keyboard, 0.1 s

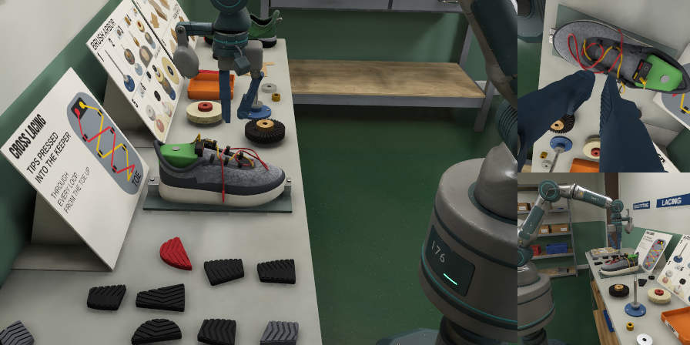R -45 465 936, -1 100 1, -100 -1 -3, 13. Base. Camera 1502, 1 54 84, 100 -2 0

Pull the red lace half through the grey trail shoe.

> a1 f4 s9 j1
